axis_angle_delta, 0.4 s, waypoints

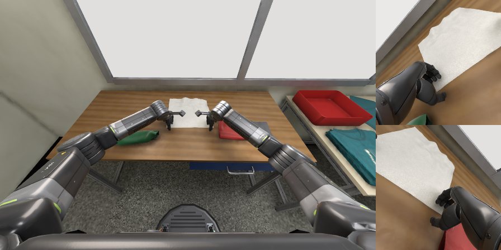R 573 -134 858, -10 0 -100, 100 2 -10, 40, tips 15 19 124, 21 74 125, 4 75 125, -12 74 122, -27 77 109. L 579 108 857, -9 1 -100, -99 5 9, 40, tips 15 -20 124, 22 -74 125, 4 -74 125, -12 -74 121, -28 -76 109. Base. Head 0 49. Camera 74 0 1445, 65 0 -76, 0 -100 0

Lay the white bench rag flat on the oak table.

right position: 1.0 0.6 -0.1; rotation: -0.17 -0.09 0.98 0.8; gripper: 4.0; thumb: 0.0 0.0 0.0; index: 0.0 0.0 0.0; middle: -0.1 0.1 0.1; ring: 0.0 0.0 0.0; little: 0.0 0.0 0.0
left position: 0.5 0.8 -0.2; rotation: 0.04 0.46 0.89 1.0; gripper: 4.1; thumb: 0.0 0.0 0.0; index: 0.0 -0.1 0.0; middle: 0.0 0.0 0.0; ring: 0.0 0.0 0.0; little: 0.0 0.0 0.0
base: -0.7 0.2 -0.9
